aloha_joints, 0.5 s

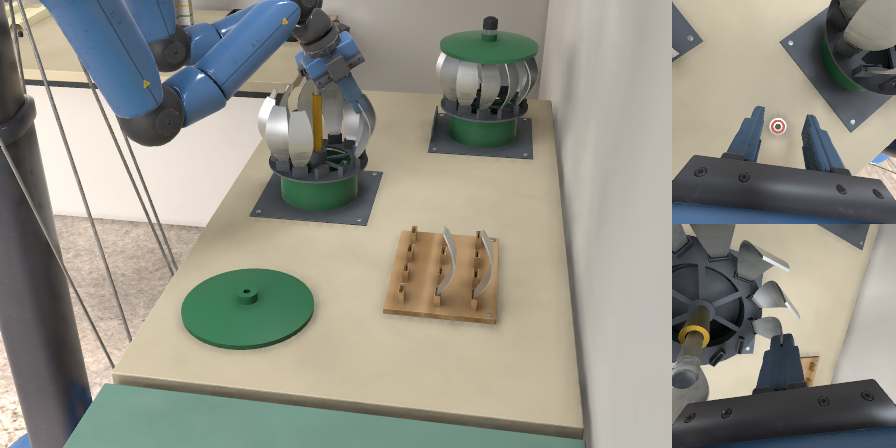R joints -42 15 104 -14 -94 117, 499 89 197, 46 9 -88, 87 17 47, 1. L joints 32 5 98 31 -103 95, 461 325 102, 25 -44 -86, -87 -50 1, 46. Torso joints 803. Base. Camera 424 -1307 750, 2 87 -50, 100 -3 -1
[0.566, 0.088, 1.715, 0.541, -1.799, 1.652, 0.49, -0.733, 0.257, 1.809, -0.245, -1.633, 2.043, 0.01, 0.803, 0.000, 0.000, 0.000]

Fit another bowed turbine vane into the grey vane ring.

[0.566, 0.088, 1.715, 0.541, -1.799, 1.652, 0.49, -0.704, 0.268, 1.795, -0.137, -1.585, 1.848, 0.14, 0.803, 0.000, 0.000, 0.000]
